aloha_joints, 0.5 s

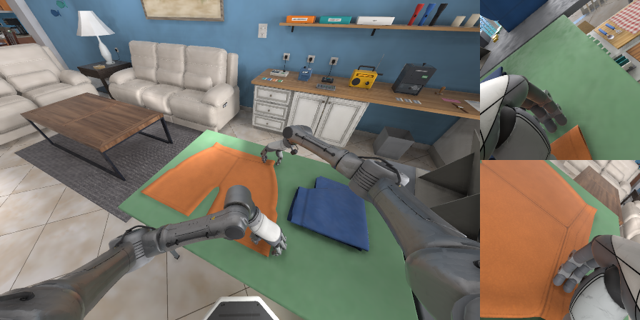R joints 58 36 -53 63 89 -56 -40, 773 -183 21, 0 1 -100, 44 90 0, 52, tips 13 17 134, 25 84 135, 6 85 135, -11 85 131. L joints 33 19 -62 126 56 -81 -21, 341 -95 23, 0 0 -100, 38 93 0, 52, tips 13 -17 134, 25 -84 135, 6 -84 135, -11 -85 131. Torso joints 712. Base. Camera 139 -2 636, 73 -1 -69, -2 -100 0
[0.578, 0.324, -1.083, 2.194, 0.975, -1.418, -0.365, 0.50, 0.013, -0.017, 0.134, 0.025, -0.084, 0.135, 0.006, -0.084, 0.135, -0.011, -0.085, 0.131, 1.009, 0.630, -0.925, 1.093, 1.555, -0.976, -0.695, 0.50, 0.013, 0.017, 0.134, 0.025, 0.084, 0.135, 0.006, 0.085, 0.135, -0.011, 0.085, 0.131, 0.712, 0.000, 0.000, 0.000]

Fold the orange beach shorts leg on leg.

[0.574, 0.325, -1.087, 2.187, 0.970, -1.412, -0.372, 0.50, 0.014, -0.016, 0.134, 0.025, -0.084, 0.136, 0.006, -0.084, 0.135, -0.011, -0.086, 0.131, 1.005, 0.623, -0.925, 1.080, 1.554, -0.971, -0.706, 0.50, 0.013, 0.016, 0.134, 0.025, 0.085, 0.135, 0.006, 0.084, 0.135, -0.011, 0.085, 0.131, 0.712, 0.000, 0.000, 0.000]
